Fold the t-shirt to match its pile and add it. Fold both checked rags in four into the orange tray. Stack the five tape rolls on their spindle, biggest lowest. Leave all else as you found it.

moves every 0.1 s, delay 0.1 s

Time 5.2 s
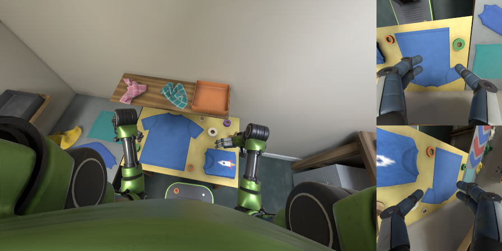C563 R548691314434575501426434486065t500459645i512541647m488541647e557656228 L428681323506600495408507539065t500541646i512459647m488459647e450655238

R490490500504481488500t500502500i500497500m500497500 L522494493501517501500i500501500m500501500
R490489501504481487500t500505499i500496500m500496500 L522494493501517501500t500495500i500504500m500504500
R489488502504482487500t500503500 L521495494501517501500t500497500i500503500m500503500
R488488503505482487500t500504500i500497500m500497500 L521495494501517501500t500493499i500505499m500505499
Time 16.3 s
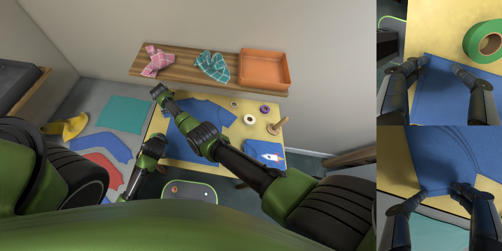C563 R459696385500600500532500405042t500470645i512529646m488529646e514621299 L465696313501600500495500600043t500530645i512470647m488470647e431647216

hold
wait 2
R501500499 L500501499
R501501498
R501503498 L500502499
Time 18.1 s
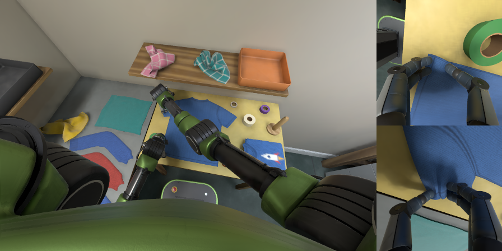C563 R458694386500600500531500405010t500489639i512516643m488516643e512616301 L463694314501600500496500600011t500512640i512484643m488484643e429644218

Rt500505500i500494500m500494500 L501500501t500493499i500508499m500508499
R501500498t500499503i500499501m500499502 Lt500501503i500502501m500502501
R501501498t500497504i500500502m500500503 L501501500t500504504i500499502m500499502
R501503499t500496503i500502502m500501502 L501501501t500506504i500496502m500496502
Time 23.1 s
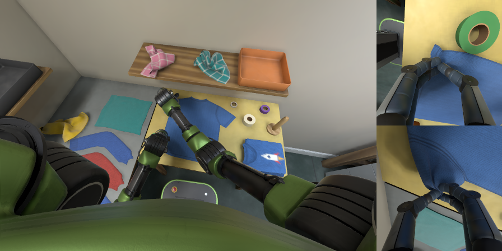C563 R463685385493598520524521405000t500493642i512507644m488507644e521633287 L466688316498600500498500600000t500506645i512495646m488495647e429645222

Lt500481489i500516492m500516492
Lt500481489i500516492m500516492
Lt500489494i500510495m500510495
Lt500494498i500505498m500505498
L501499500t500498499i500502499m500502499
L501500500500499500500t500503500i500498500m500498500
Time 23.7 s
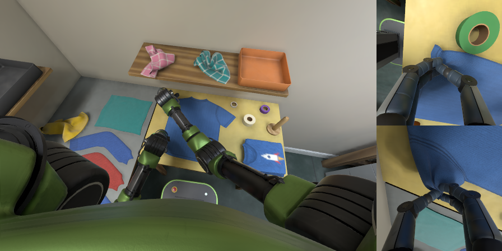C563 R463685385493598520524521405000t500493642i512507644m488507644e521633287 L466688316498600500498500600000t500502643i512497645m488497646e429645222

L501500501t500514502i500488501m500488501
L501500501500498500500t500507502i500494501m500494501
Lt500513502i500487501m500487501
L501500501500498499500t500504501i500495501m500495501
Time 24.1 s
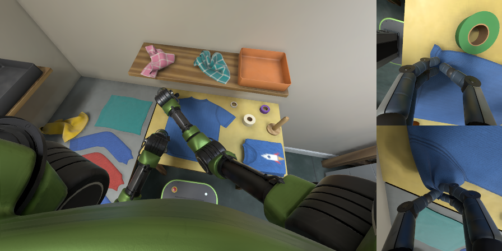C563 R463685385493598520524521405000t500493642i512507644m488507644e521633287 L466688317498600500497500600005t500512645i512490646m488490646e429646223

L501500501t500511500i500488500m500488500
L500500501501498499500t500503500i500497500m500497500
L500500501t500509500i500491500m500491500
L500501501500498500500t500502500i500498500m500498500
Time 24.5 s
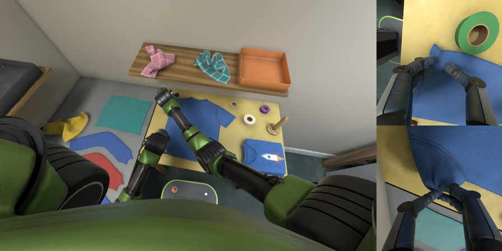C563 R463685385493598520524521405000t500493642i512507644m488507644e521633287 L466688317499600500495500600021t500520645i512481647m488481647e430646223

L501501501500498500500t500510500i500490500m500490500
L501501501t500509500i500491500m500491500
L501503502500498500500
L501506502500497500500
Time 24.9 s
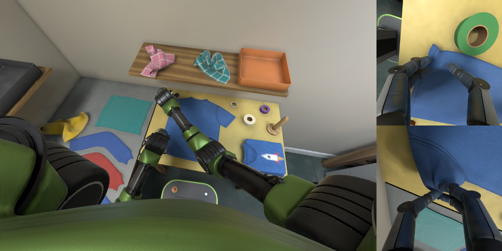C563 R463685385493598520524521405000t500493642i512507644m488507644e521633287 L466689318500600500493500600039t500529646i512472647m488472647e430646224

L501507503
L500508502500497500500
L500506501
L500505500
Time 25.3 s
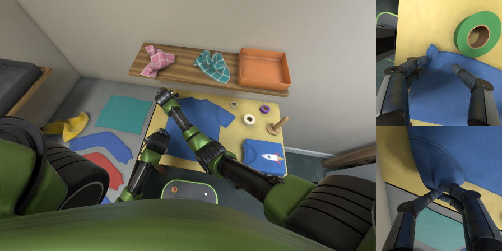C563 R463685385493598520524521405000t500493642i512507644m488507644e521633287 L466691319500600500490500600045t500532646i512470647m488470647e431646224

hold
hold
L501500499
hold
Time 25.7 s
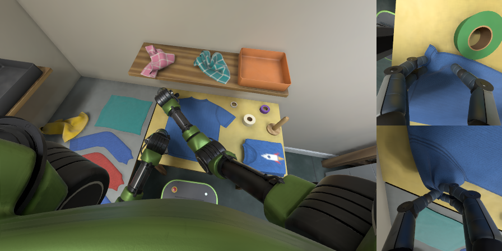C563 R463685385493598520524521405000t500493642i512507644m488507644e521633287 L466692319500600500489500599045t500532646i512470647m488470647e431646224

hold
hold
L501501499
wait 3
L500501499
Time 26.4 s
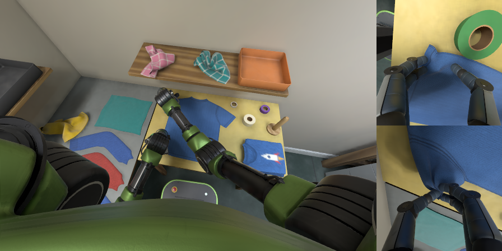C563 R463685385493598520524521405000t500493642i512507644m488507644e521633287 L466693319500600500489500599045t500532646i512470647m488470647e431646224

hold
L500502499
L501502499
hold
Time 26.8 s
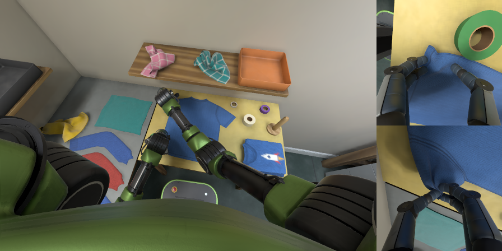C563 R463685385493598520524521405000t500493642i512507644m488507644e521633287 L465693319500600499489500599045t500532646i512470647m488470647e431646224

Lt500498500i500502500m500502500
Lt500494499i500505499m500505499
L501501500t500489497i500508498m500509498
Lt500490497i500508498m500509498
L501501499t500494499i500505499m500505499
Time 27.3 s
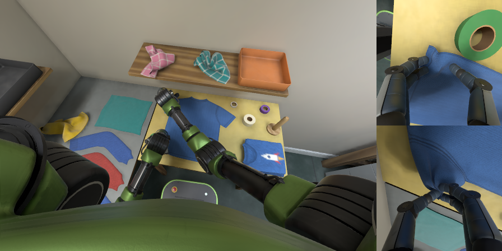C563 R463685385493598520524521405000t500493642i512507644m488507644e521633287 L466693319500600499489501599032t500525644i512475646m488475646e431647224

Lt500499500i500502500m500502500
L500501499t500501502i500500501m500500501
Lt500502501
Lt500502501m500499501
hold
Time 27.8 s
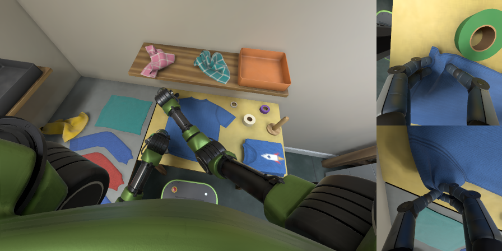C563 R463685385493598520524521405000t500493642i512507644m488507644e521633287 L466694319500600499489501599028t500523644i512478645m488478646e431646224

hold
L501502499t500502501i500498501m500498501
Lt500504501i500497501m500496501
L501501499t500504501i500496501
Lt500504501i500496501m500495501
Lt500504501i500495501m500495501
Lt500501501i500499501m500498501
Li500498501
Lt500496499i500502500m500502500
Lt500493498i500504499m500505499
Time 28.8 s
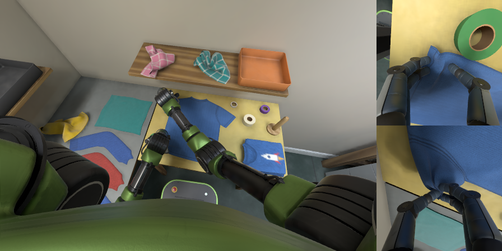C563 R463685385493598520524521405000t500493642i512507644m488507644e521633287 L466693319500600500489500599033t500526646i512475646m488476646e431647225

Lt500488496i500508498m500509498
L500501499t500486495i500511497m500511497
Lt500484494i500514496m500514496
hold
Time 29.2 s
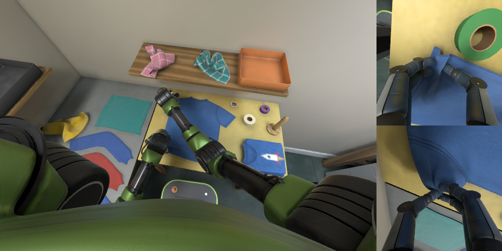C563 R463685385493598520524521405000t500493642i512507644m488507644e521633287 L466694319500600499489501599009t500512641i512485643m488486644e431646224

L501501499t500494499i500506499m500506499
Lt500501502i500500501m500500501
Lt500504503i500497502m500498502
Lt500505503i500497502m500497502
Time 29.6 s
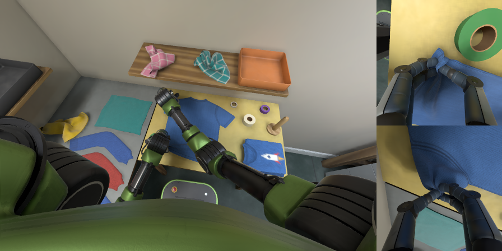C563 R463685385493598520524521405000t500493642i512507644m488507644e521633287 L466694319500600500489500599002t500509641i512489643m488490643e431646224

L500501499t500505503i500497502m500497502
Lt500504503i500497502m500497502
Lt500504502i500497502m500497502
Lm500497502
hold
L501502498t500504501i500497501m500496501
Lt500506502i500495502m500494502
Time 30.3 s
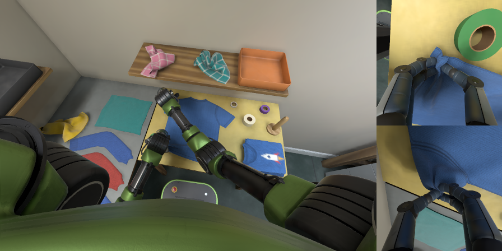C563 R463685385493598520524521405000t500493642i512507644m488507644e521633287 L465694319500600500489500599008t500513644i512487645m488488645e431646224

L501501498t500506502
Lt500506502i500495502m500494502
Lt500506501i500495501m500494501
L500502499t500503501i500497501m500496501
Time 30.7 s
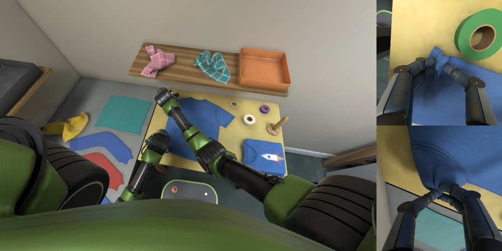C563 R463685385493598520524521405000t500493642i512507644m488507644e521633287 L466693319500600500489500599016t500517645i512484646m488484646e431646224

Lt500503501
L500501499t500497500i500502500m500502500
Lt500492498i500506499m500506499
Lt500488496i500509497m500510497
Lt500491497m500508498
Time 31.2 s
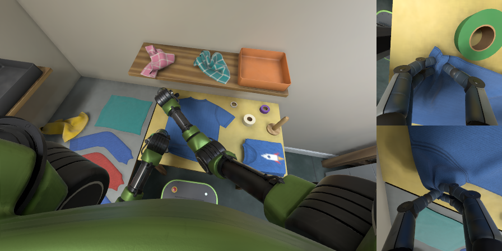C563 R463685385493598520524521405000t500493642i512507644m488507644e521633287 L465694319500600500489500599003t500510643i512489645m488489645e431646224

L501501499t500493497i500506498m500507498
L501501499t500498500i500503500m500503500
Lt500500501i500500501m500501501
Lt500502501i500499501m500499501
Lt500503501
L501502499t500503501i500498501m500498501
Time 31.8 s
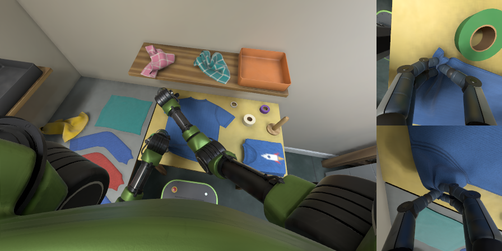C563 R463685385493598520524521405000t500493642i512507644m488507644e521633287 L466694319500600500489500599001t500510643i512491644m488492645e431646224

Lt500500501i500500501m500500501
Lt500497500i500502500m500502500
L500501499t500493497i500505498m500505498
Lt500487494i500510496m500510496
Lt500484491i500513494m500513494
Lt500484492
hold
Li500512495
L501501499
L501502499
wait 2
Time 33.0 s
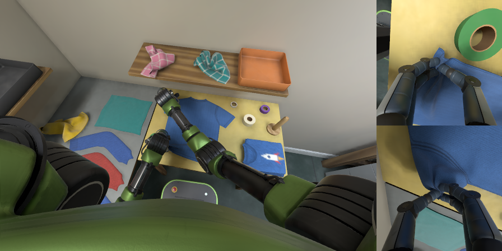C563 R463685385493598520524521405000t500493642i512507644m488507644e521633287 L466694319500600500489500599000t500507642i512493644m488494644e431646224

R502498499501500501500 L501500498
R504496499502501501500 L501499498500500501500
R507493498503502502500 L501497498500501501500
R510490497505503503500 L502494498500502502500
R513488496506503504500 L503491498500503503500m500512495
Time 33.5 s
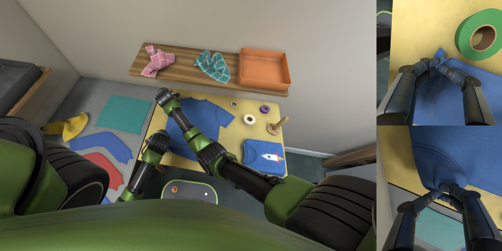C563 R464683385491597522522524405000t500493642i512507644m488507644e523635285 L466693319499600500490500600000t500507642i512494644m488494644e430646224

R516486496507504504500 L505489498500503503500i500513494
R518485496507504504500 L506489497500503503500
R519486496508504504500 L506490497501503503500t500484491
R519487496507504505500 L506491497500503504500m500512494
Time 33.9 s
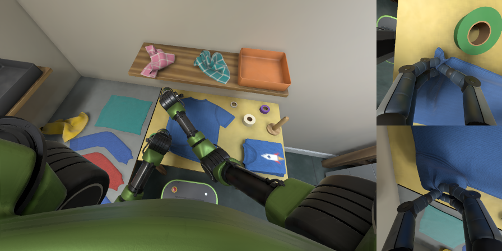C563 R469679384488595530517532407000t500493642i512507644m488507644e528640279 L467690318496600500494500600000t500507642i512494644m488494644e429647226

R520488495506505505500 L507492497500504504500
R520487496505505505500 L508492497500504505500
R520488496504506505500 L509492497500505506500
R520488496503506505500 L510493497500505506500
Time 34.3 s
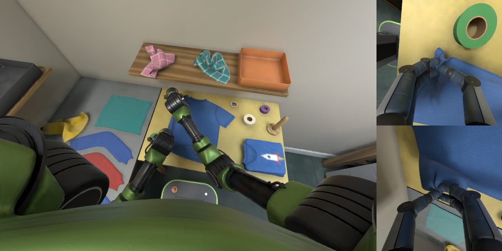C563 R475675383485592537510538408000t500493642i512507644m488507644e532643274 L469688318490600500498500600000t500507642i512494644m488494644e428647229

R520488496502507505500 L510493496500505506500
R521489496501506505500 L510494496500504506500
R521490496501506505500 L511494496500504506500
R521492495502506505500 L511495496500505506500
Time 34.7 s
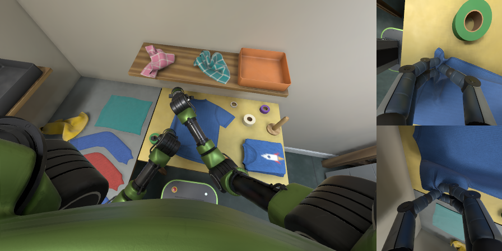C563 R482672382482590540501540409000t500493642i512507644m488507644e536645271 L472686317484599501503499600000t500507642i512494644m488494644e427648233

R522492496502507505500 L511496496500505506500
R522494496501507505500 L511497496500505506500
R523496496500508506500 L511498496501505506500
R523499496499508506500 L510499496501506506500
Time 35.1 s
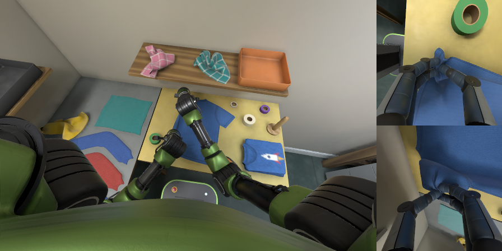C563 R488670381480588542492541409000t500493642i512507644m488507644e539647268 L475685316477597502509500600000t500507642i512494644m488494644e427649237

R523502495499508507500 L509500496501506506500
R522504496498508507500 L509500496501506506500
R521506495497508507500 L508501496501505506500
R521508496497509507500 L508501496500505505500
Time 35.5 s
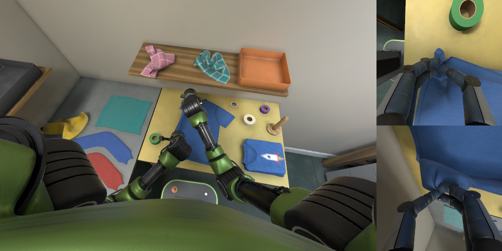C563 R495671380477588542480538410000t500494642i512507644m488507644e542649265 L478685315471595505515499599000t500507642i512494644m488494644e427650240

R521509496497509507500 L508501497500505505500
R521510496497509507500 L508501497501506505500
R521510496497509507500 L508501497501506506500
R520511495496509508500 L507502497501506506500
